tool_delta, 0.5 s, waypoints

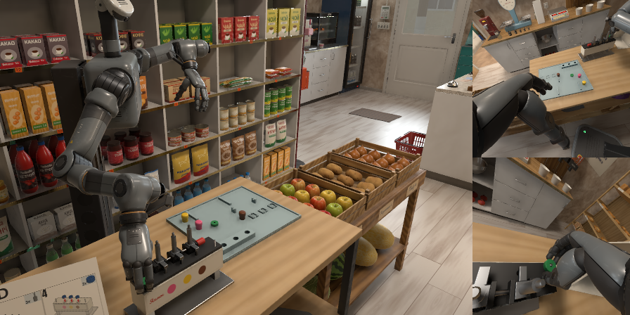R -216 622 703, 0 100 0, 21 0 -98, 26, tips 17 25 123, 25 68 124, 6 67 124, -13 42 57. L -194 396 1465, -34 92 -18, -80 -19 57, 96, tips 17 13 122, 29 -106 123, 6 -107 125, -18 -107 121. Base. Camera 1616, 0 40 92, 100 0 0

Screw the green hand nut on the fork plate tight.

R500500499501501375499t500502500i500498500m500499501r500499507 L500500500 B500500500
